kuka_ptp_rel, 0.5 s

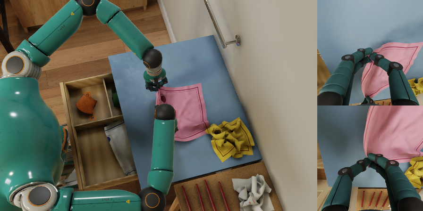R joints 105 41 -70 90 80 -87 59, 546 -30 831, 10 3 -99, 97 22 11, 0, tips 0 -7 146, 12 2 147, -12 4 148. L joints 126 62 -109 97 -79 62 52, 561 184 833, 10 0 -99, 99 -8 10, 0, tips 0 8 146, 12 -2 147, -12 -5 147. Torso joints 390. Base. Camera 324 -467 2180, 15 38 -91, 96 -26 5

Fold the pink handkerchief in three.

R: PTP_REL {A1 -0.91, A2 2.95, A3 -0.77, A4 10.45, A5 0.16, A6 -0.73, A7 10.87}
R: GRIP(0.4)
L: PTP_REL {A1 2.70, A2 3.62, A3 -2.82, A4 11.12, A5 -3.23, A6 -1.97, A7 8.55}
SET_torso({t1 -0.8})
